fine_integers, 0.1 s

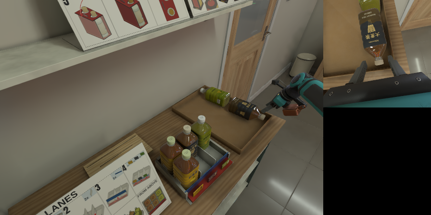R 299 -613 119, 45 -12 -88, -26 -97 0, 60. Camera 392 309 769, 43 -65 -63, -86 -50 -7
29859,-61330,11902,29597,-3914,7366,6023

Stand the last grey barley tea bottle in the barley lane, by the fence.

29883,-61300,11109,29597,-3912,7366,6023
